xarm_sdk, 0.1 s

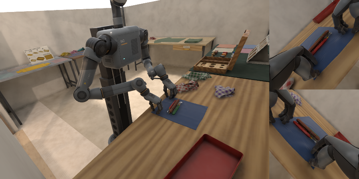R 365 -86 818, 2 1 -100, 98 19 2, 15, tips 17 30 124, 25 62 125, 6 61 125, -14 64 121. L 369 106 817, 1 -1 -100, -97 24 -2, 18, tips 17 -28 124, 25 -62 125, 6 -63 125, -14 -63 121. Base. Camera 749 -716 1379, -58 66 -47, 78 61 -11
right.set_servo_cartesian([365.2, -86.1, 817.6, 178.9, -0.3, 100.7])
right.set_gripper_position(136)
right.move_thumb(16.5, 29.5, 124.1)
right.move_index(24.9, 62.3, 124.8)
right.move_middle(5.6, 60.5, 125.1)
right.move_ring(-14.1, 64.3, 120.7)
left.set_servo_cartesian([368.7, 105.6, 817.1, -179.0, -0.6, -103.9])
left.set_gripper_position(157)
left.move_thumb(16.6, -28.0, 123.6)
left.move_index(24.8, -62.0, 125.0)
left.move_middle(5.6, -62.5, 124.6)
left.move_ring(-14.0, -62.8, 121.2)
base.move(0.0, 0.0, 0.0)

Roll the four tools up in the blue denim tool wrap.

right.set_servo_cartesian([368.3, -86.8, 814.6, 178.4, -0.1, 100.7])
right.set_gripper_position(43)
right.move_thumb(16.6, 36.1, 124.1)
right.move_index(24.4, 57.3, 124.8)
right.move_middle(5.6, 54.6, 125.1)
right.move_ring(-14.1, 60.3, 120.7)
left.set_servo_cartesian([371.8, 106.0, 814.1, -178.6, -0.6, -103.9])
left.set_gripper_position(78)
left.move_thumb(16.6, -32.6, 123.6)
left.move_index(23.8, -56.0, 125.0)
left.move_middle(5.6, -57.5, 124.6)
left.move_ring(-14.0, -57.3, 121.2)
